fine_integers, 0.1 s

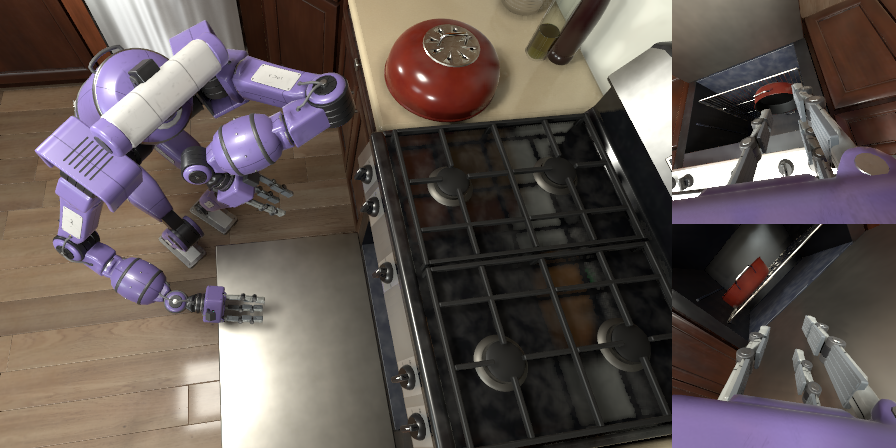R 535 -148 409, 78 59 -21, 23 -58 -78, 43. L 484 53 767, 56 42 -72, -60 80 0, 36. Camera 886 -315 1800, -21 36 -91, 80 60 5
53453,-14810,40903,-19063,2702,-10968,4329,48383,5349,76678,-7580,22707,3049,3601

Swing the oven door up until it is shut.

49187,-18241,40512,-18375,4217,-10054,4329,48385,5351,76657,-7577,22706,3050,3600
